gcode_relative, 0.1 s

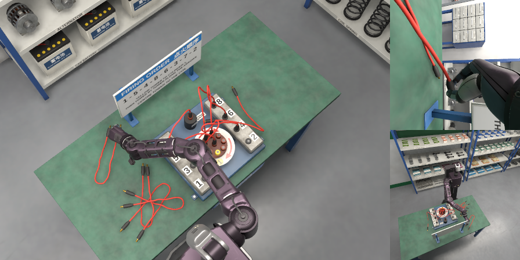R 719 -81 73, 51 -44 -74, 78 61 17, 4, tips 13 27 104, 14 50 105, 5 38 54, -8 35 48, -18 35 43. Base. Camera 9 123 1744, 28 -25 -93, -66 -76 1

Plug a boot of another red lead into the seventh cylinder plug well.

G91 G1 X-18.7 Y-8.7 Z17.1 A2.7 B2.2 C-2.6 S0.0
M100 (thumb) 0.4 3.1 -1.5
M100 (index) 0.5 -2.5 -1.5
